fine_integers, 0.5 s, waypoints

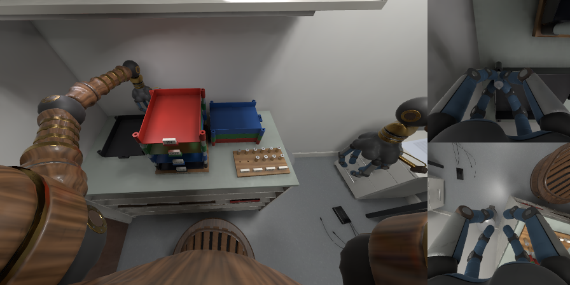R 438 -562 213, -9 -9 -99, 35 93 -12, 38, tips 0 -29 179, 28 0 179, 0 29 179, -29 0 179. L 831 511 99, 0 -1 -100, -59 -81 0, 13, tips 0 17 178, 17 1 178, 0 -16 178, -16 0 177. Base. Head 5 54. Camera 109 6 763, 59 5 -81, 9 -100 0
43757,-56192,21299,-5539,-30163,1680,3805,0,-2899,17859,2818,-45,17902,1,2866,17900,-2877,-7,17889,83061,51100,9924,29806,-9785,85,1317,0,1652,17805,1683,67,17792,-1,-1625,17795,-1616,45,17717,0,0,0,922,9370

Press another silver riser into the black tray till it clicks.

43754,-56187,21304,-5539,-30163,1668,3813,0,-2904,17859,2854,-49,17917,2,2870,17930,-2843,50,17916,83146,51253,7338,29804,-9788,88,0,0,-3,16842,-450,136,16553,184,580,16467,218,216,16672,-10,-17,0,922,9370
